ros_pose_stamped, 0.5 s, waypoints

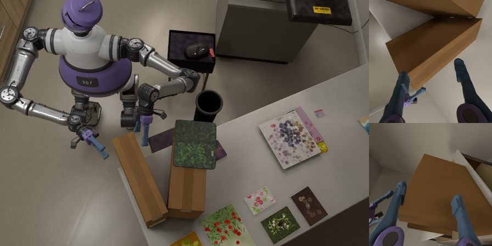R 589 177 243, 64 77 1, 2 0 -100, 100. L 540 351 372, 62 -10 -78, 73 42 53, 100. Camera 1029 467 1671, -40 5 -91, -7 99 9
right_pose: {position: {x: 0.5892, y: 0.1769, z: 0.2430}, orientation: {x: -0.662, y: 0.236, z: -0.246, w: 0.667}}
right_gripper: {position: 0.1000}
left_pose: {position: {x: 0.5404, y: 0.3512, z: 0.3719}, orientation: {x: 0.520, y: 0.787, z: 0.138, w: 0.303}}
left_gripper: {position: 0.0995}

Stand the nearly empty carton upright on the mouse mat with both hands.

right_pose: {position: {x: 0.5902, y: 0.1784, z: 0.2393}, orientation: {x: -0.664, y: 0.242, z: -0.243, w: 0.665}}
left_pose: {position: {x: 0.5403, y: 0.3513, z: 0.3716}, orientation: {x: 0.521, y: 0.788, z: 0.137, w: 0.299}}
left_gripper: {position: 0.1000}
